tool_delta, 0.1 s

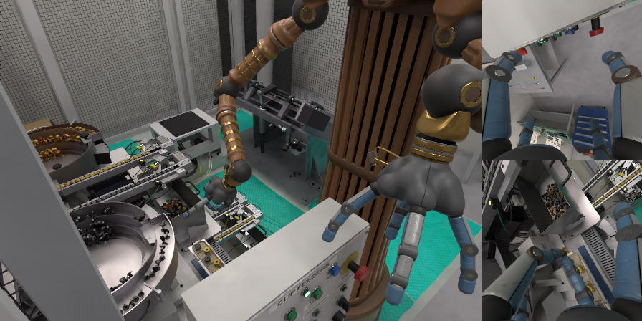R -180 919 968, -52 81 28, 53 56 -63, 2, tips 0 -11 178, 128 0 171, 0 10 178, -127 0 171. L 241 459 335, -22 92 -33, 40 40 83, 195, tips 0 110 179, 110 0 179, 0 -110 179, -110 0 179. Base. Camera 1220, -3 58 81, 100 5 0

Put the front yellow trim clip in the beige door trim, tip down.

R498547498483497500498t500505497i497500501m500494497r504500502 L500500500i500500500 B500500500
